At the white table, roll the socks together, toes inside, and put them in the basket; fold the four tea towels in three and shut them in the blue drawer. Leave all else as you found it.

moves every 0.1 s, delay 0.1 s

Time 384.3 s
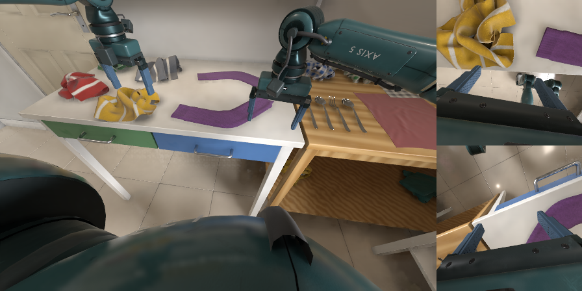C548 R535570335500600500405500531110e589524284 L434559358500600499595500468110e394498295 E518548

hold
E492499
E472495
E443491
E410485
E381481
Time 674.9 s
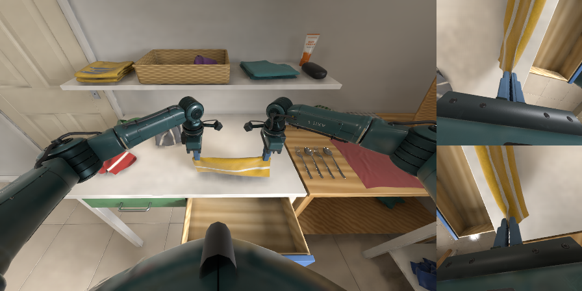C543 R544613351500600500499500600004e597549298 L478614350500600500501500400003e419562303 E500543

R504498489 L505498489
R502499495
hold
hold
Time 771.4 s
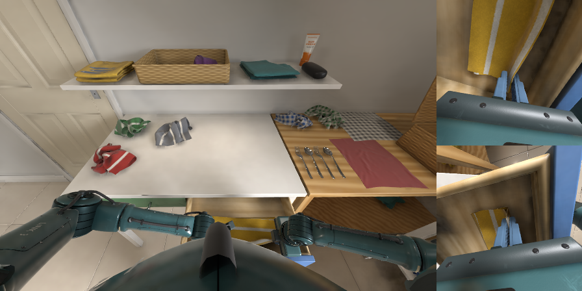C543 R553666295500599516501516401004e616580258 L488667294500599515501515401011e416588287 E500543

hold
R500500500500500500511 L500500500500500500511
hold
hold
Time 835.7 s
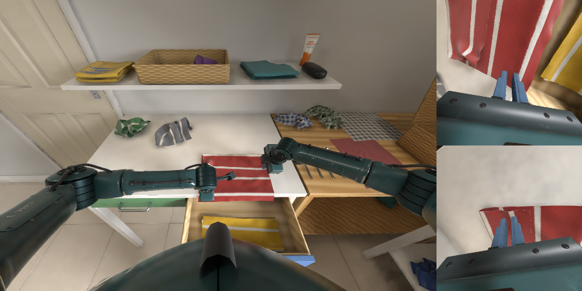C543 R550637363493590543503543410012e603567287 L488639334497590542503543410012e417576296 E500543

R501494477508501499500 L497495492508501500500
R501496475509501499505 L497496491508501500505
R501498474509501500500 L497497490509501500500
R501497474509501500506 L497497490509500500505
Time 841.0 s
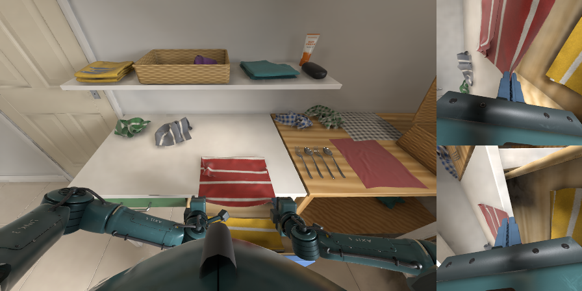C543 R552641322499560580500580440002e617578258 L482642322499560580500580440002e412585287 E500543

R500497476487500500500 L500498476487500500500
R500497477487500500500 L500498476487500500500
R500497477487500500500 L501497477487499500500
R500496478487500500500e505490502 L501496477487499500500
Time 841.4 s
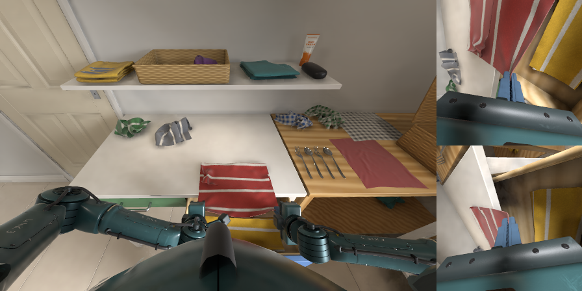C543 R552640312499574567501567426002e620574257 L482641312499574568500568426002e410584287 E500543

R500495477488500500500e504489503 L501495477487500500500
R500495477487500499500e504491502 L500495477487500500500
R500495478487500499500 L500495478487500499500
R500494480487501500500 L500494479488500500500
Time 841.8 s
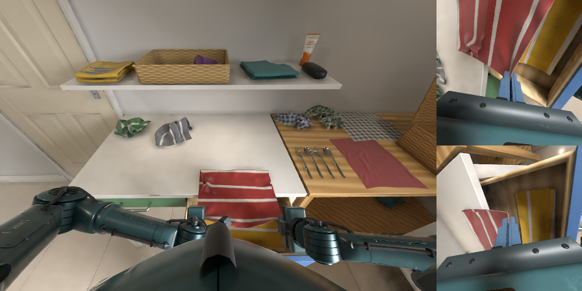C543 R552638303500585553501553415002e622569258 L483639302499585553501553415002e409584287 E500543

R501491488488501500500 L500491487489500500500
R500488497489500500500 L501487496489500500500
R500485506491500500500 L500485506490499500500e498487509
R500483510491500500500 L500483511491500500500
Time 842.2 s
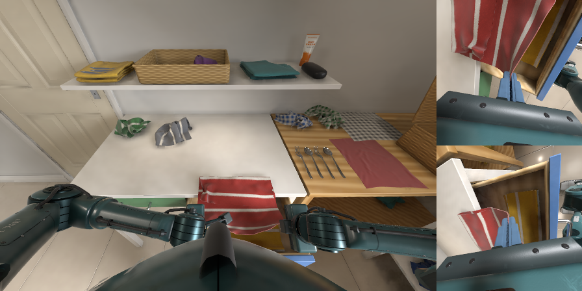C543 R552634299500593538501538407002e623566259 L483634298499592538501538408002e408583287 E500543

R500482512491500500500 L500482513492500500500
R500483513492500500500 L500482513492500500500
R500486515492500500500 L500485515492500499500
R500489518493500500500 L500489518493500499500
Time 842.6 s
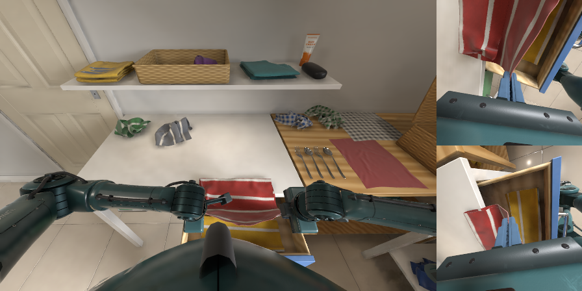C543 R552626304500596527501527404002e622563263 L483627303499596527501527404002e408577291 E500543

R499491520493500500500 L500492520493500500500
R500493521493501500500 L500492520493500500500
R500493521494501500500 L500492520494500500500
R500493520494500500500 L500492521494500500500
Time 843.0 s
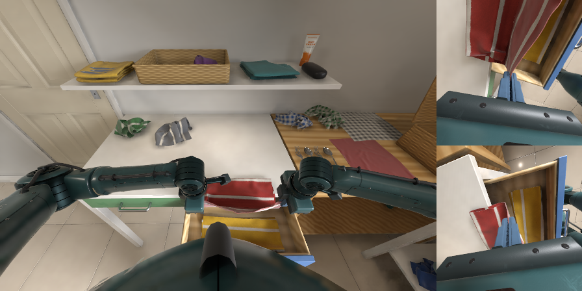C543 R552623312500599517500517401002e620562269 L482623311500599517501517401002e408573293 E500543

R499493520494500500500 L500493521494500500500
R500495521494500500500 L500494521494500500500
R500499521494500500500 L499499520493500500500
R500504520493500500500 L499503520493500499500
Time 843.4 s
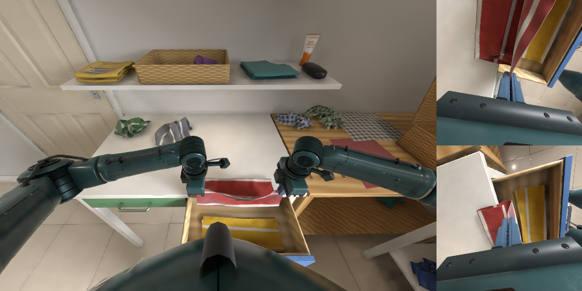C543 R551620321500600508501508400002e616561276 L482621320500600508501508400002e409570296 E500543

R500506521493500500500 L500506521493499499500
R500506521493500500500 L500507521493499500500
R500506521493500500500 L500506521493500500500
R500506520493500500500 L500506521494500500500
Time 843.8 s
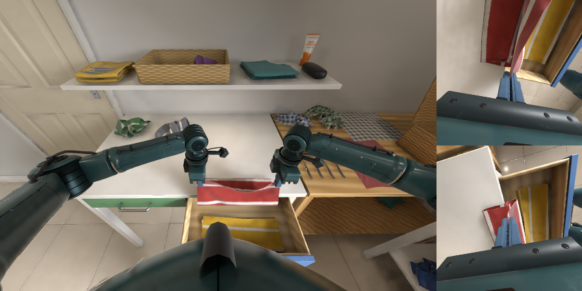C543 R551623329500600497501497400002e610563282 L482624329500600497502497400002e413569298 E500543

R500507520493500500500 L500507520494500500500
R501510519494500500500e483500516 L499509519494500500500
R501513517494500500500 L499512518494500500500
R500514516495500499500 L500514516494500499500
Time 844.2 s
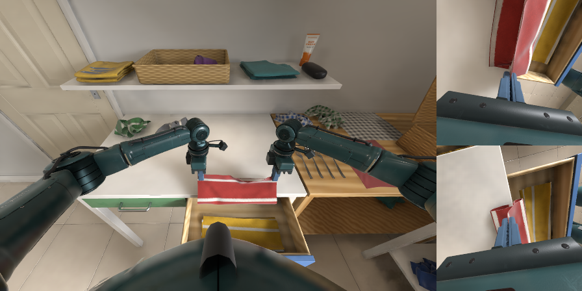C543 R552626338500599487501487401002e603564289 L482627337500599488501488401002e419569301 E500543

R500516515494500499500 L500515515494500499500
R500516515494500500500 L500516515495500500500
R500515514495501500500 L500515515495500500500
R500514513496500500500 L500514514495500500500
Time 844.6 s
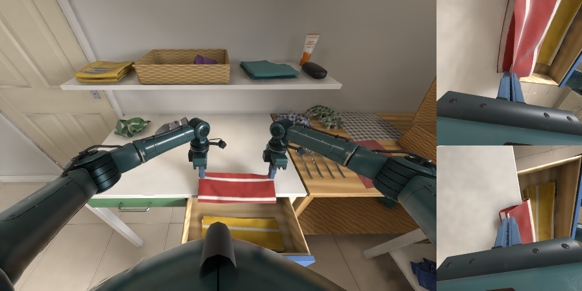C543 R551633344500598479501479402002e594565294 L482634344500598479501479402002e428570302 E500543

R500511510496500500500 L500510511496500500500
R500507507 L500507507
hold
R500501501
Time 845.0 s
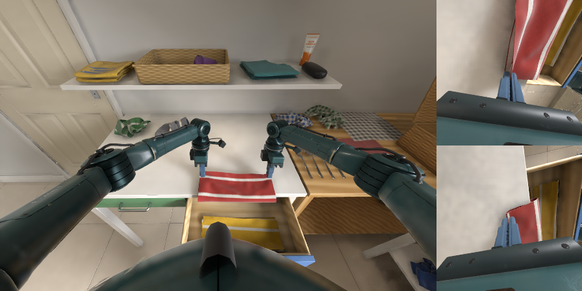C543 R551637348500597474501474403002e587567298 L482637348500597474501474403002e436569303 E500543

hold
R501500500499500500500 L499500500499500500500
hold
hold
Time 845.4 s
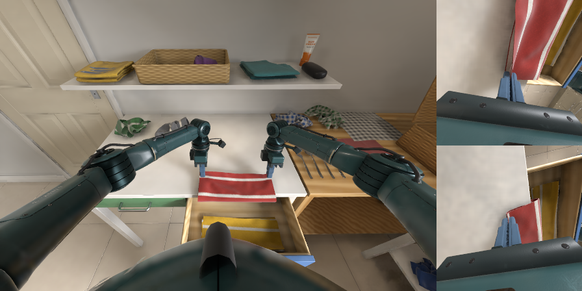C543 R552637348500597474501474403002e587567298 L482638348500597474501474403002e436569303 E500543

hold
R499500500500500500510 L500500501500500500510
R499500501
L501500501
R500500502500500500504 L501500501500500500504
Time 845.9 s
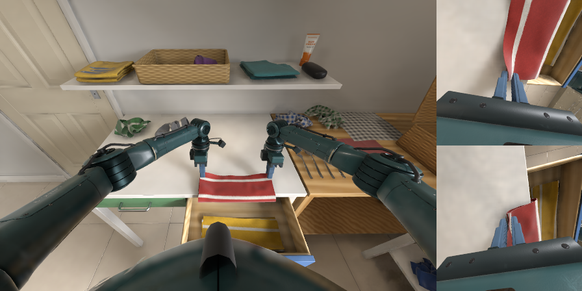C543 R551637348500597474501474403012e586567298 L482638348500597474501474403012e437569304 E500543

hold
L500501501
hold
hold
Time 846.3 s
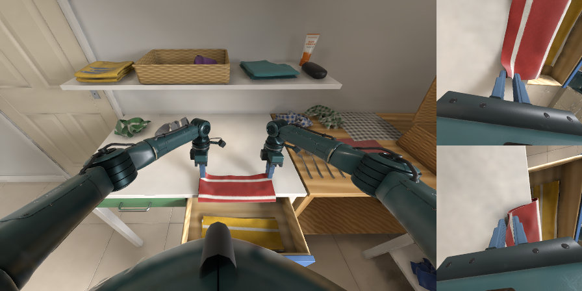C543 R551637349500597474501474403016e586567298 L482638348500597474501474403016e437569304 E500543

hold
R499499503503499500500 L500498502503500501500
R500497506506499500500 L500496505506500501500
R501493508512500500500 L500492507511500500500
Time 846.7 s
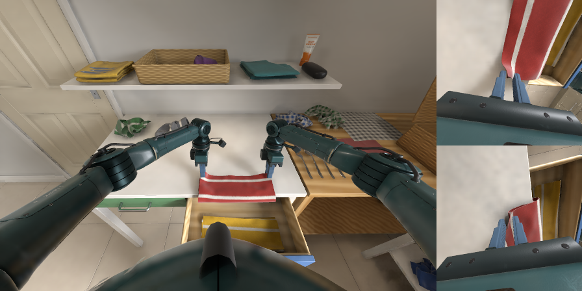C543 R551637349500597476501476403016e586567298 L482637349500597477501477403016e437569304 E500543

R501489507516500500503 L500489507516500500503e473496499
R500487501519500500500 L500486501519500501500
R500485495520500500505 L500485495520500501500
R500486490520500501500 L500486490520500500500
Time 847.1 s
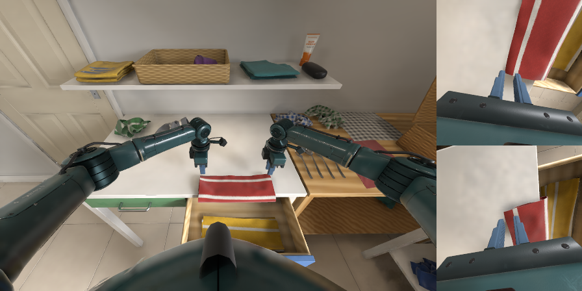C543 R551632351501600500501500400021e595566294 L482632350499600500501500400019e427568303 E500543

R500488488520499501505 L501489487520500500507
R500494483520499500500 L503495482519501500500
R500499479520500500505 L505499478519501500505
R500502476519500500500 L505502476519500501500
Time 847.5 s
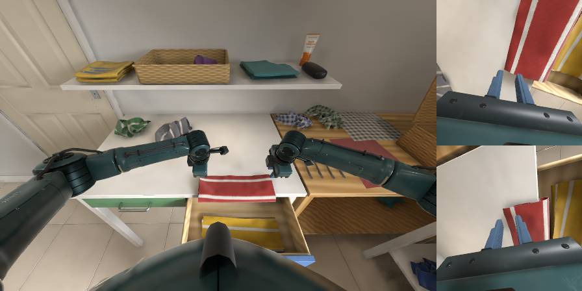C543 R551628345500596529502529404030e608565283 L483628344499596529501529404030e415569299 E500543

R500502476519500500504 L505502477519500501504
R500502476519500500500 L504503477519500500500
R500502476520500501505 L505502476520500500505
R500502477520499500500 L504502476520500501500
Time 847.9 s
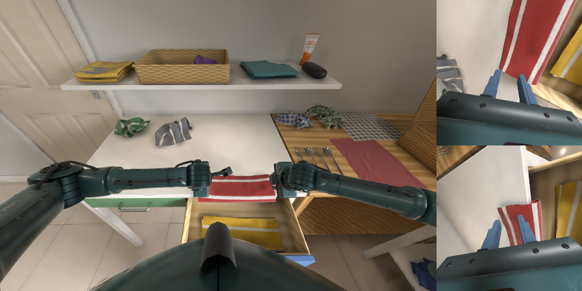C543 R552628335500584555501555416039e616567272 L485629334499584554501555416039e411573295 E500543

R500503477519499500505 L505504477519501501505
R500508479516500500500 L504509479516501500500
R499514480513500500504e501511485 L503514481513500500504
R499517481512500500500 L503517482511500500500
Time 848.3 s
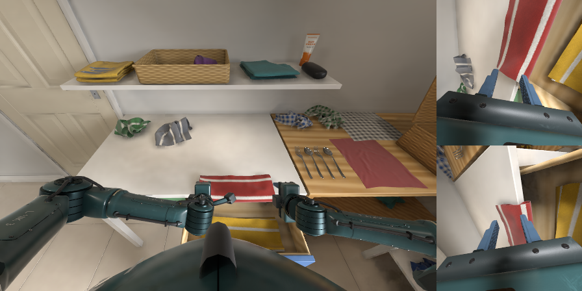C543 R551631325499567574501574433049e620571261 L487632325499567574500574433049e412581291 E500543

R499517482511500500505 L503518482511500501505e511516492
R499517482511500500500 L502517481511500501500
R498514483510500500500 L502515483510500500500
R499511487507499500500 L502511487507500500500
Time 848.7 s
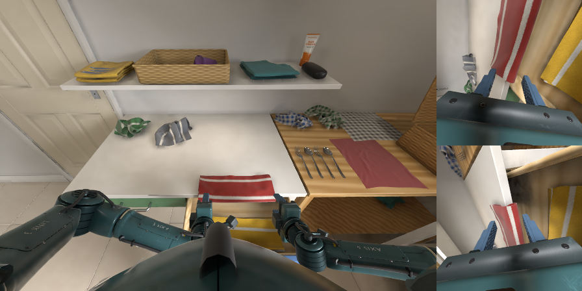C543 R551638318499555584500584445054e619577256 L488639317499555584500584445054e417588287 E500543

R499507492505499500500 L501507492504500500500
L501504496502500500500
hold
hold
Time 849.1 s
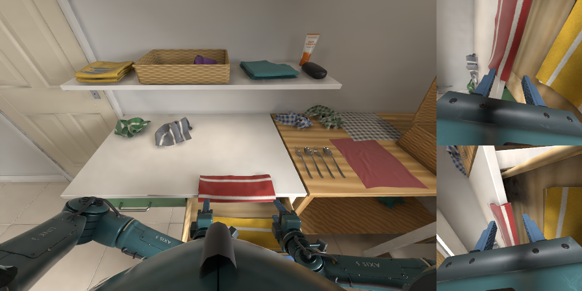C543 R551641314498549587501587451054e618580253 L488641314499550587500587450054e419591285 E500543

R500500500
hold
R500502501 L500502502
R500505503500501500500 L501505504
R500510507 L503510507
R499513509 L504513510
